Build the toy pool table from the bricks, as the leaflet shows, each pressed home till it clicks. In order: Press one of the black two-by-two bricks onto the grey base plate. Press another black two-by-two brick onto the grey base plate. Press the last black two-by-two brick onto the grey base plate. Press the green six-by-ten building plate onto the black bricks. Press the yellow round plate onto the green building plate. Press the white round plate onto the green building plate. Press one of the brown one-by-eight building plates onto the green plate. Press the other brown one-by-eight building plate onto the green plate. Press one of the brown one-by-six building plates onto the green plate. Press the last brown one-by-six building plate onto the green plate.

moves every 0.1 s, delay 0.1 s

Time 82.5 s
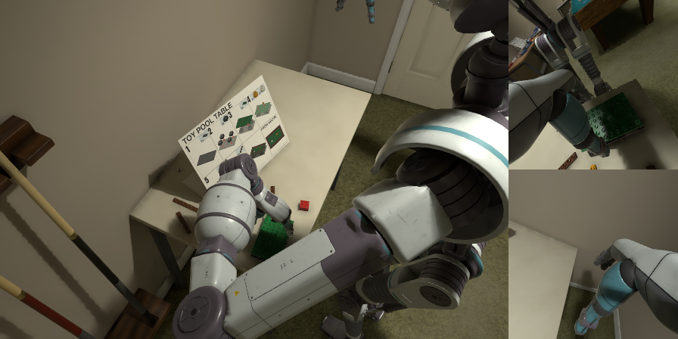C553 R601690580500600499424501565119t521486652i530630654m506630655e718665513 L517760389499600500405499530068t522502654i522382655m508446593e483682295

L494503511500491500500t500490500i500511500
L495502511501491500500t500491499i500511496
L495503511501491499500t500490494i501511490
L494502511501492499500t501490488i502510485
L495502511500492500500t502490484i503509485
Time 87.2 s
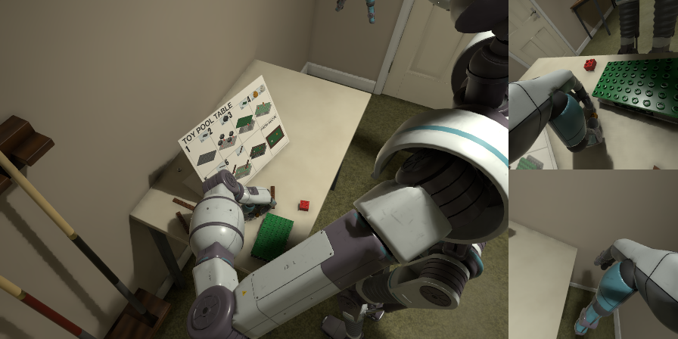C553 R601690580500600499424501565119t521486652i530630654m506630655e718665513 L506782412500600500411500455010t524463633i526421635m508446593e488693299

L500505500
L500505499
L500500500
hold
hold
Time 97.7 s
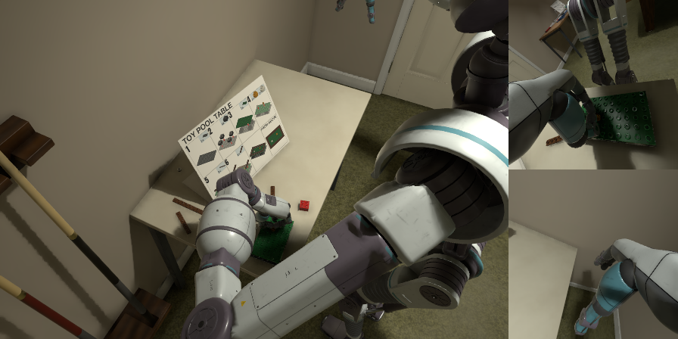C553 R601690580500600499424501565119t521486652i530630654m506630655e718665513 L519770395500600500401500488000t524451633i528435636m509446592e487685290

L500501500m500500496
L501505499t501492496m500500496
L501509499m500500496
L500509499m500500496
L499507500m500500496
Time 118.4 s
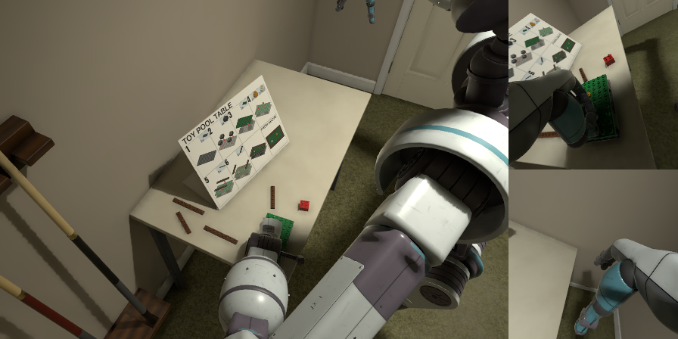C553 R601690580500600499424501565119t521486652i530630654m506630655e718665513 L516773378500600501491501400000t524451632i528436634m509444579e500658256

L499497500
L500496500
L500496500
hold
hold
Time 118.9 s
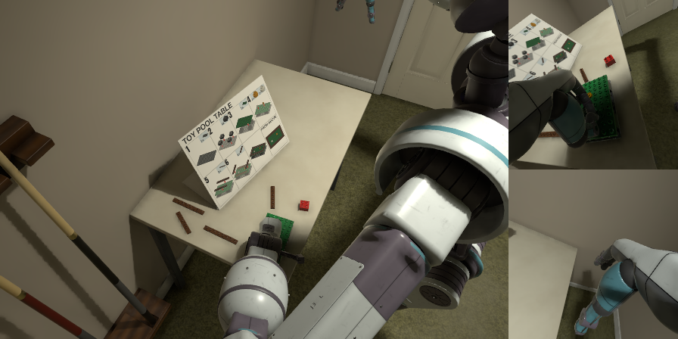C553 R601690580500600499424501565119t521486652i530630654m506630655e718665513 L516771377499600501492501400000t524451633i528436634m509444579e500657256

hold
L495492502500503500500t501494497i501504497m500500501
L488485504500506500500t501502499i500496499m500501506
L474486509499508500500t500510501i498487501m500499509
L463494513499509499500t500513502i498485501m500501512
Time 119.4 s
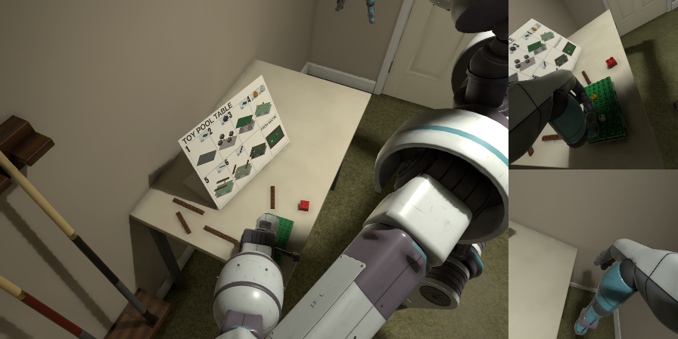C553 R601690580500600499424501565119t521486652i530630654m506630655e718665513 L513767378499600501486501401000t524452632i528434634m509445582e499655256

L455498517499511499500t500511501i498488501m500501509
L453500519500511500500
L452501519500512500500
L453503518500512500500
L454507518500512500500
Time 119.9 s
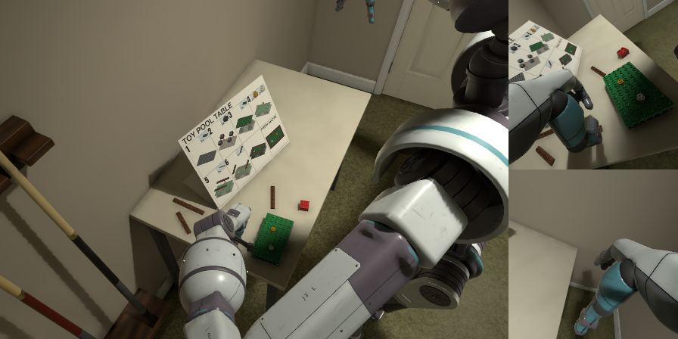C553 R601690580501600499424501565119t521486652i530630654m506630655e718665513 L489767387500600500466500406011t524464633i526420635m509446593e494660264

L457514516499511500500
L470520512499508500500
L487525505
L498519501
L501508499
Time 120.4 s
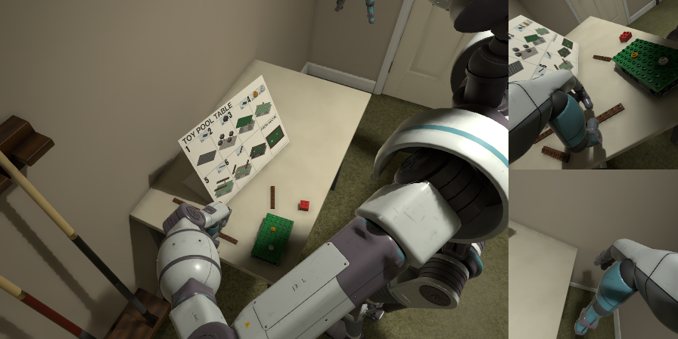C553 R600690581501600499424501565119t521486652i530630654m506630655e718665513 L474776393501600500454500411011t524464633i526420635m509446593e490672276

hold
hold
hold
L501502500
L502503499
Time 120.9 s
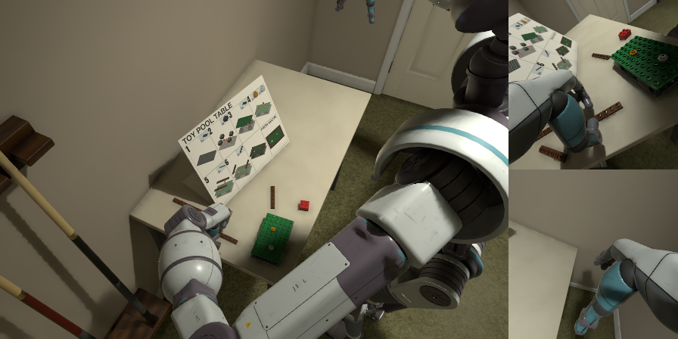C553 R601690581500600499424501565119t521486652i530630654m506630655e718665513 L474776393500600500454500411011t524464633i526420635m509446593e490673276

L503504499
L503504499500499501500
L504505500
L503505500
L502505500
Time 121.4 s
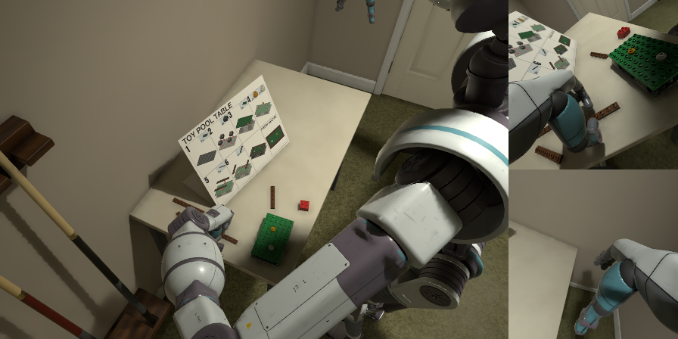C553 R601690580500600499424501565119t521486652i530630654m506630655e718665513 L476779392500600500455500411011t524464633i526420635m509446593e490674276

L500505500
L500505500
L500505500
L500504500
L501504500
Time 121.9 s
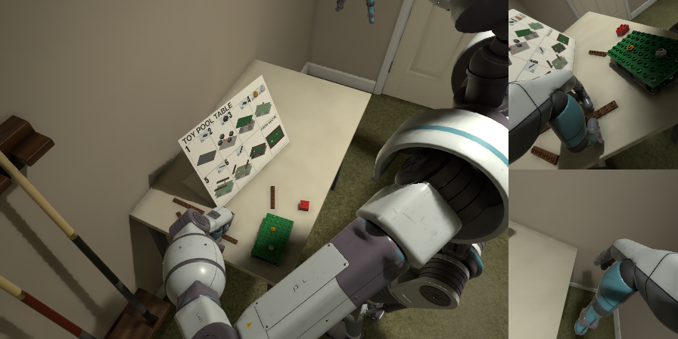C553 R601690580500600499424501565119t521486652i530630654m506630655e718665513 L476781392500600500455500411011t524464633i526420635m509446593e490675277

L501505500
L500505500
L500505500
L500500500
L500499499
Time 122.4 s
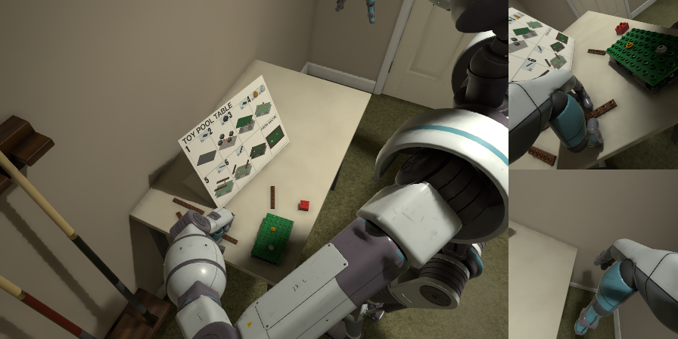C553 R601690580500600499424501565119t521486652i530630654m506630655e718665513 L476783393500600500455500411010t524464633i526421634m509446593e491676277

Li500499501
hold
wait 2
L499497500
L499494500t500498500i500501500
L499495501t500495500i500505500
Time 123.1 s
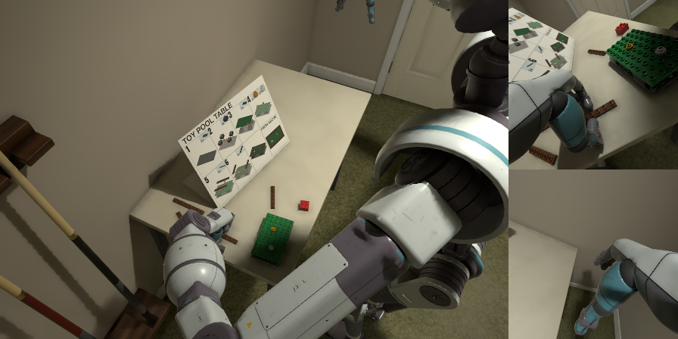C553 R601690580500600499424501565119t521486652i530630654m506630655e718665513 L476782392500600500455500411011t524464633i526420635m509446593e491676277

hold
L500500500i501505500
Lt500498500i501505500
Li501505500
Lt500498500i500505500
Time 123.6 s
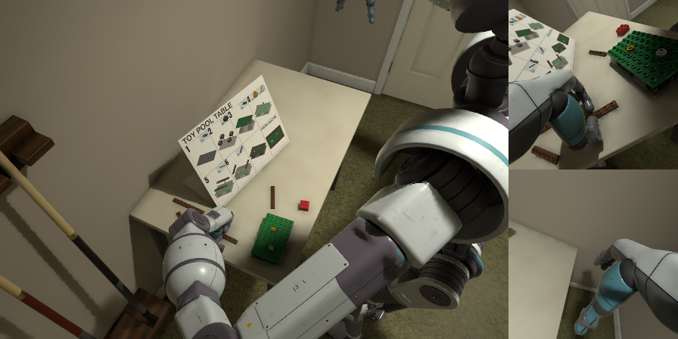C553 R601690580500600499424501565119t521486652i530630654m506630655e718665513 L476781393500600500455500411002t524459633i527427635m509446593e490675277

Lt500497500i500505500
Lt500496500i500505500
Lt500496500i501504500
Lt500496500
Lt500498498i500502498
Lt501495497i501505497m500500496
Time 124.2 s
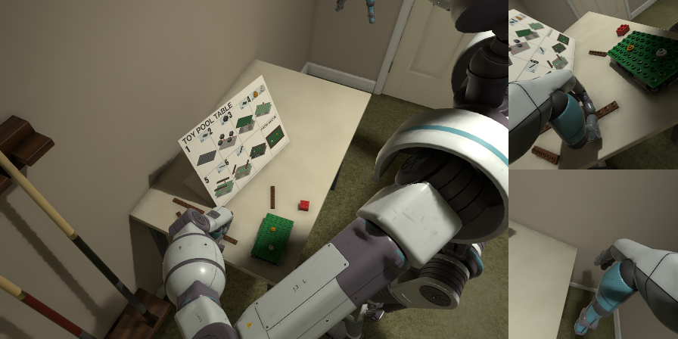C553 R601690580500600499424501565119t521486652i530630654m506630655e718665513 L476781393500600500455500411000t524456634i528433636m509446593e490675277

Lt501492495i501508495
Lm500500496
Lt501491496i502509496m500500496
Lm500500496
Lm500500496
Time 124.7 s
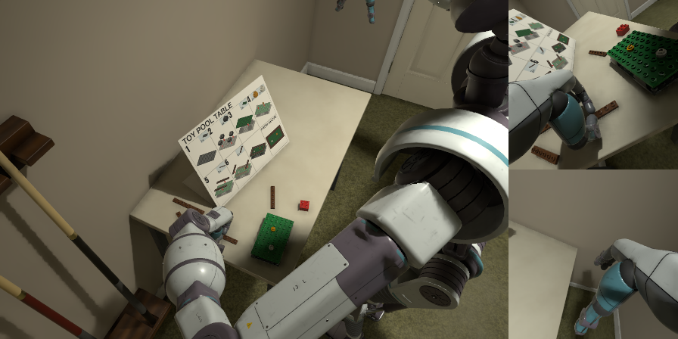C553 R601690580500600499424501565119t521486652i530630654m506630655e718665513 L476781392500600500455500411000t524456633i527433635m509446588e490675277

Lm500500496
L500500500
L500497500m500500496
L500493500
L500489500
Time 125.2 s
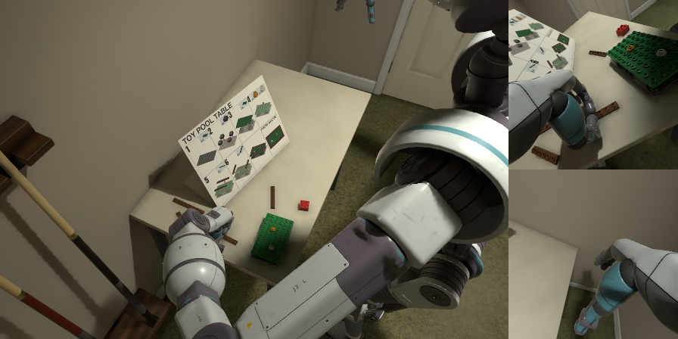C553 R601690580500600499424501565119t521486652i530630654m506630655e718665513 L476780393500600500455500411000t524456634i529433636m509446582e490675276

L500487500m500499498
L500482500500504500500
L502477500500510499500
L508477499500515500500
L515480497500518500500
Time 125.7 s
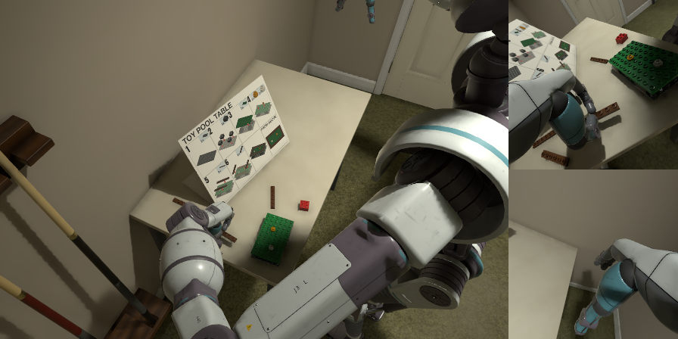C553 R601690580500600499424501565119t521486652i530630654m506630655e718665513 L476772392500600500449500414000t524456634i529433636m509445579e490672275

L522485495500519499500
L525488495499520499500
L528493495499520500500
L528495495499520500500
L529498494499520499500
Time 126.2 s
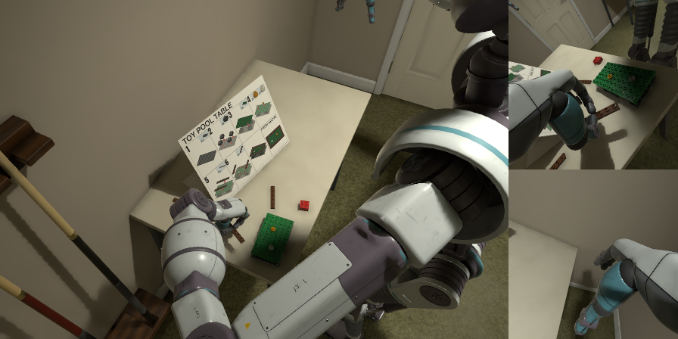C553 R601690580500600499424501565119t521486652i530630654m506630655e718665513 L487764390499600501423500436000t524456634i529433636m509445579e489671276

L529498494499520499500e496503507
L530499495500519499500e496503508
L529499495500519500500
L529500495499520500500
L529501494499520500500
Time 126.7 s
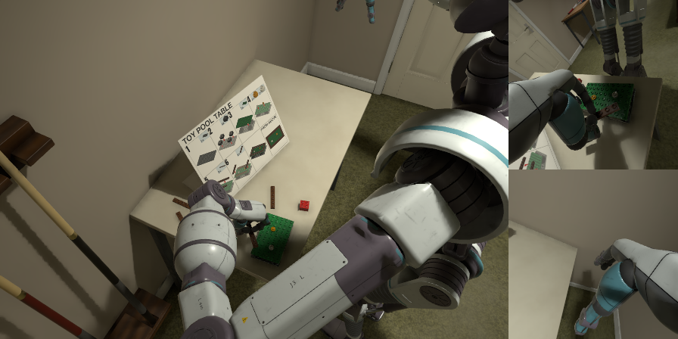C553 R601690580500600499424501565119t521486652i530630654m506630655e718665513 L502763387499600501406500467000t524456634i529433636m509445579e488672279

L529501494499519499500
L529500495499519499500
L529501495499520500500
L529502495500520500500t503491496
L528504495500519500500
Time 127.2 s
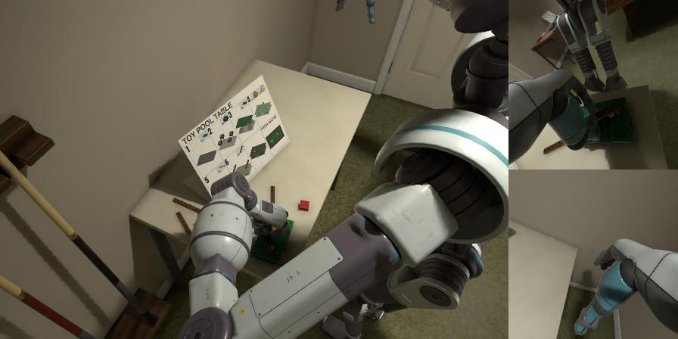C553 R601690580501600499424501565119t521486652i530630654m506630655e718665513 L517764384500600501400500502000t524456634i529433636m509445579e487678284

L527507495499519500500
L519513497499518500500
L510517498499516500500
L503513500499510500500
L501505500
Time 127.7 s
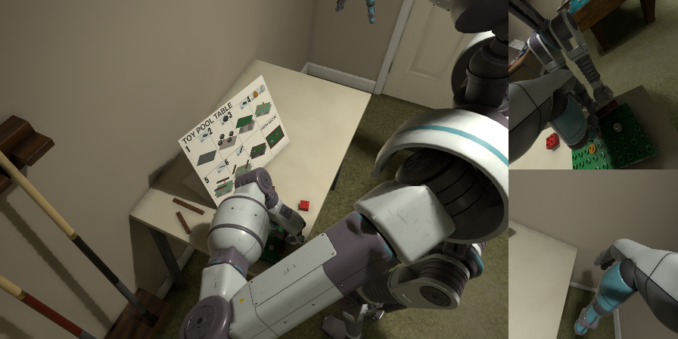C553 R601690580501600499424501565119t521486652i530630654m506630655e718665513 L528769382500600501406500535000t525456634i529433636m509445579e487685292

hold
hold
L500500500500500500500
L499502500500503499500
L498503499499506498500
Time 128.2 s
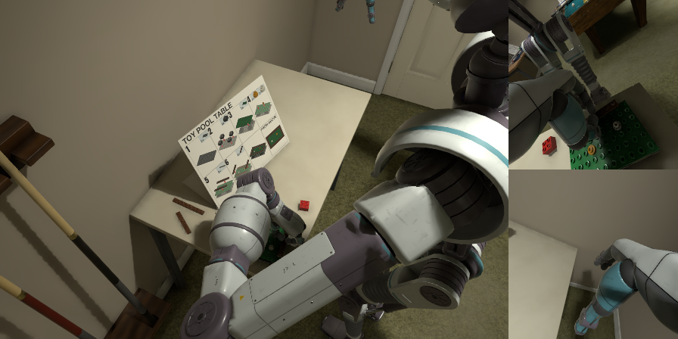C553 R601690580500600499424501565119t521486652i530630654m506630655e718665513 L529770382500600500407500538000t525456634i529433636m509445579e487686293

L499504499
L500504500
L501504500
L500500500
hold
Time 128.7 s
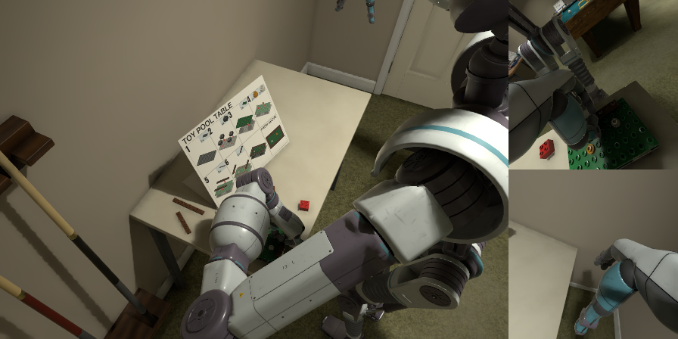C553 R601690580500600499424501565119t521486652i530630654m506630655e718665513 L528772382502600499410502543000t525456634i529433636m509445579e486687295

hold
hold
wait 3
L500502500
L500505500
L501507500
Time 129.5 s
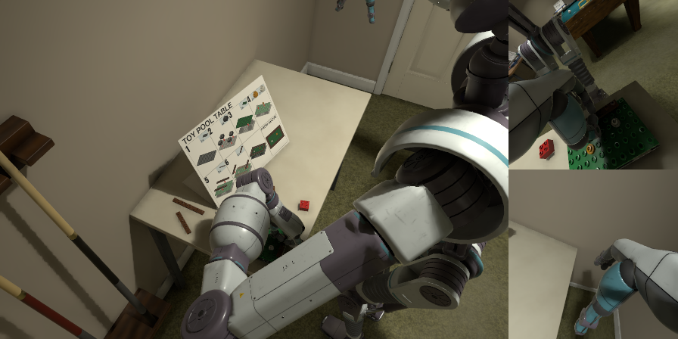C553 R601690580500600499424501565119t521486652i530630654m506630655e718665513 L528772382502600499410502543000t525456634i529433636m509445579e486687295

L500509500
L500510500
L500510500
L500510500t500491496
L500510500
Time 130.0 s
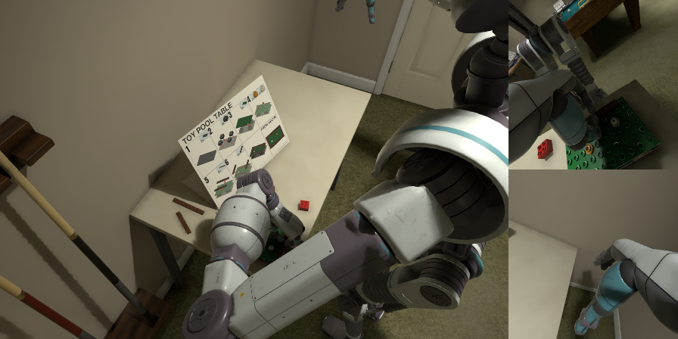C553 R601690580500600499424501565119t521486652i530630654m506630655e718665513 L528773382502600499410502543000t525457633i529433635m509445579e487688295

L500511500
hold
hold
L499500500
L499499500t500492498i500506498
Lt500498499i500502499
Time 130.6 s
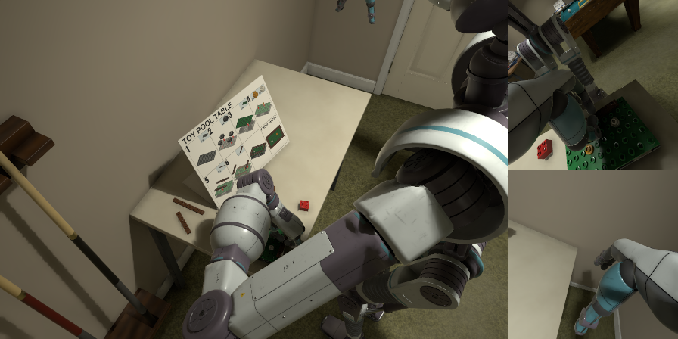C553 R601691580501600499424501565119t521486652i530630654m506630655e718665513 L528773382502600499410502543000t525457633i529434635m509445579e487688295

Lt500501499i500500499
Lt501502499i501499499
hold
Lt500502500i500498500
Lt500503500i499493500m500501506
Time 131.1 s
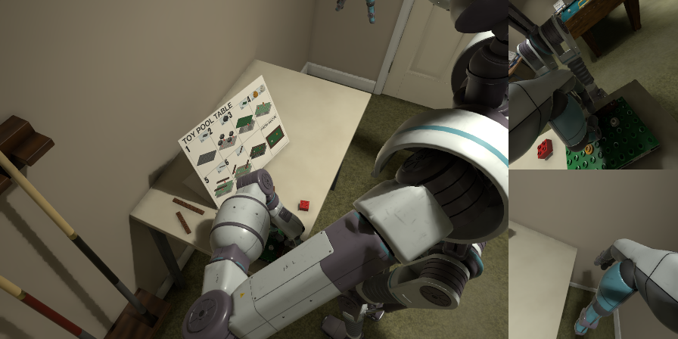C553 R601690580500600499424501565119t521486652i530630654m506630655e718665513 L528773382502600499410502543000t525459632i529433634m509445579e487688295

Lt499502501i498493501m500502509
Lt499500501i498494501m500502509
Lm499500508
Lt500498500
hold
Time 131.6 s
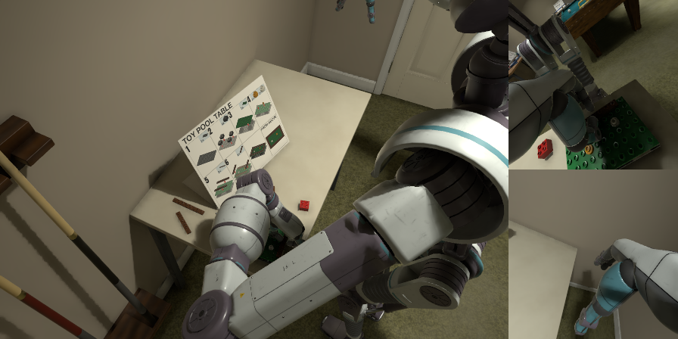C553 R601690580500600499424501565119t521486652i530630654m506630655e718665513 L528773382502600499410502543004t524460633i527425635m509447590e487688295

hold
L497487499t500503500i500496500m500500501
L493474499500498500500t500505500i499495500
L482470498501492500500
L473476497500485500500
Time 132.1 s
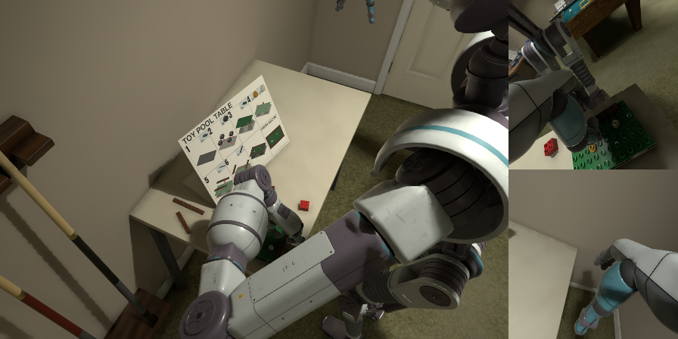C553 R601690581500600499424501565119t521486652i530630654m506630655e718665513 L526766382502600500409502541008t524462633i526421635m508446592e486685294

L464484496500481500500m500499501
L460492497500480499500
L457498497500481499500
L457500498500481500500
L458501498500481500500
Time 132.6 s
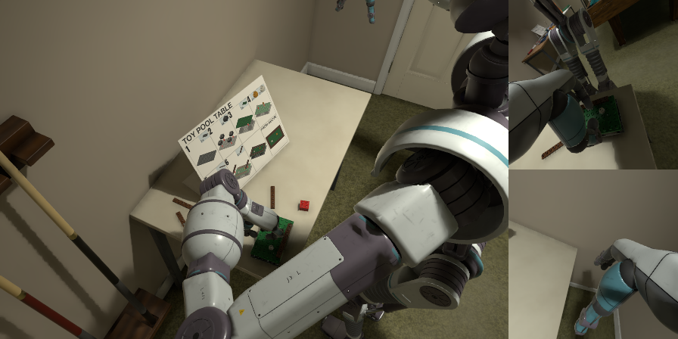C553 R601690580500600499424501565119t521486652i530630654m506630655e718665513 L506760380502600500400502508011t524464633i526420635m508445593e486675283

L458502499500480500500
L458503500501480501500e501489492
L458504501501481501500e500490494
L458504502501481501500
L459505503500481501500
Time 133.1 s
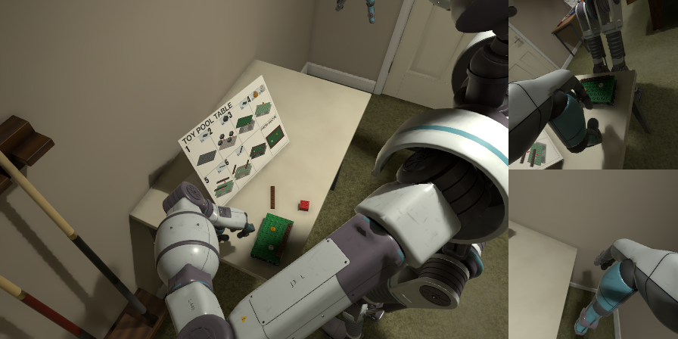C553 R601690580500600499424501565119t521486652i530630654m506630655e718665513 L484761380502600501404502473011t524464633i526420635m508445593e487670279

L459505504500481501500
L459505505500481501500
L460507505500480500500
L459506507501480501500
L460507509501481501500
